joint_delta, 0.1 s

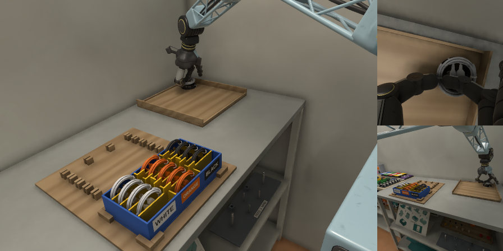R joints 26 67 11 51 -11 44 57, 981 -363 903, 30 -9 -95, 24 -96 16, 5, tips 0 -15 158, 30 110 169, 0 13 160, -30 108 169. Torso joints 550. Base. Camera 136 476 1339, 62 -62 -49, -73 -68 -5

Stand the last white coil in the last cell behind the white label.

R525483536522496508407495t500503498i500495502m500493496r500492505 B500500500
